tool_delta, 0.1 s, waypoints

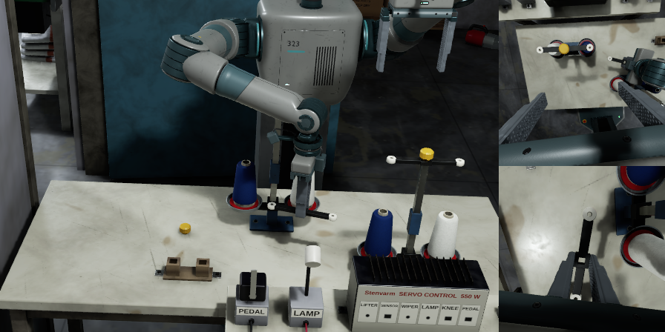R 172 1026 1555, 0 100 0, 28 0 96, 25. L 386 631 1553, 0 100 0, -100 0 -9, 128. Base. Camera 1169, 2 50 86, 100 -4 0

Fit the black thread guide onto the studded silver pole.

R511512432500500503490 L500501500500500500500 B500501500
